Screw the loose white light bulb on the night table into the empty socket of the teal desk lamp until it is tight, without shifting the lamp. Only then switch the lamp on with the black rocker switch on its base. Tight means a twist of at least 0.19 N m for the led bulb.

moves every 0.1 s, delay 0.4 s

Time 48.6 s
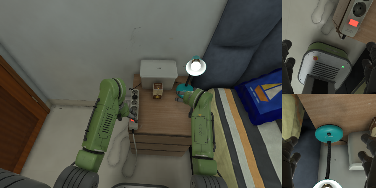C554 R564677371513579560402500521121t517432649i518569647m482569648r482431648e549643258 L474672333500600500596500528126t518574647i518426647m482426647r482574647e453628261

hold
hold
hold
hold
hold
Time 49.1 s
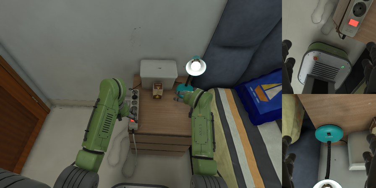C554 R564677371513579560402500521126t519426647i518574647m482574647r482426646e549643258 L474672333500600500596500528126t518574647i518426647m482426647r482574647e453628261

hold
hold
hold
hold
hold
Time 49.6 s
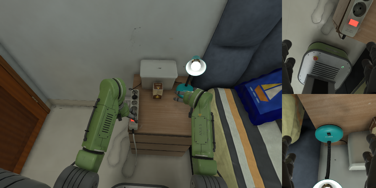C554 R564677371513579560402500521126t519426647i518574647m482574647r482426646e549643258 L474672333500600500596500528126t518574647i518426647m482426647r482574647e453628261

done
